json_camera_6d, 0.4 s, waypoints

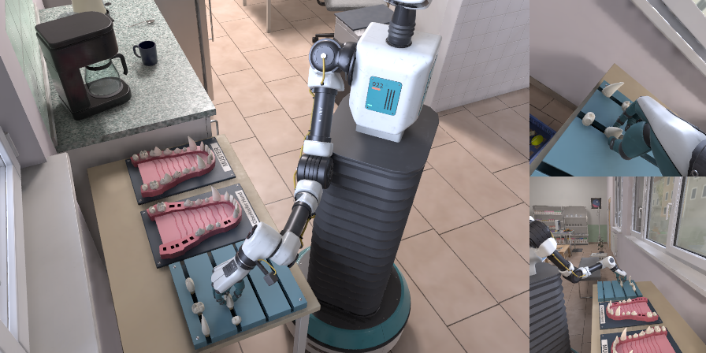R -98 337 1272, -1 73 68, -93 25 -28, 6, tips 15 31 124, 16 60 125, 6 43 72, -10 40 64, -21 39 58. Base. Camera 1145, 0 -72 -69
{"arm": {"position": [-0.098, 0.337, 1.272], "rotation": [0.378, 0.636, -0.673, -0.926, 0.250, -0.283], "gripper": 0.006, "thumb": [0.015, 0.031, 0.124], "index": [0.016, 0.060, 0.125], "middle": [0.006, 0.043, 0.072], "ring": [-0.010, 0.040, 0.064], "little": [-0.021, 0.039, 0.058]}, "base": [0.000, 0.000, 0.000]}

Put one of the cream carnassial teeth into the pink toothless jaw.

{"arm": {"position": [-0.101, 0.310, 1.253], "rotation": [0.426, 0.621, -0.657, -0.905, 0.284, -0.318], "gripper": 0.000, "thumb": [0.016, 0.040, 0.122], "index": [0.016, 0.053, 0.123], "middle": [0.006, 0.044, 0.068], "ring": [-0.010, 0.040, 0.059], "little": [-0.021, 0.040, 0.054]}, "base": [0.000, 0.000, 0.000]}
